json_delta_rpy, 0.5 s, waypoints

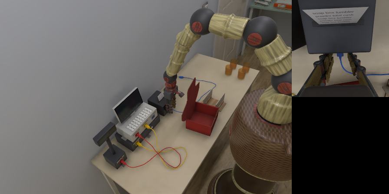R 570 -190 876, 1 1 -100, -34 -94 -1, 40. Base. Camera 304 758 1954, 31 -65 -69, -94 -30 -13

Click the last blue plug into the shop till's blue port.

{"arm": {"position": {"x": -10.7, "y": -33.6, "z": 119.2}, "rotation": {"roll": -1.0, "pitch": -1.0, "yaw": 12.8}}, "base": {"forward": 0.3, "left": -0.1, "turn_left": 0.0}}
